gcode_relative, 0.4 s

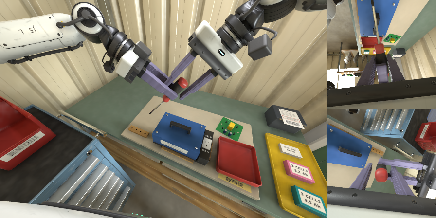R 439 14 297, 1 60 -80, 1 80 60, 55. L 439 20 289, 0 -76 -65, 100 0 0, 33. Base. Head 8 45. Camera 151 11 497, 70 10 -71, 14 -99 0

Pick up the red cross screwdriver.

T1 G91 G1 X0.0 Y-0.3 Z-0.6 A0.0 B0.0 C0.0 S0.0
T2 G91 G1 X0.0 Y0.0 Z0.0 A0.0 B0.0 C0.0 S0.0
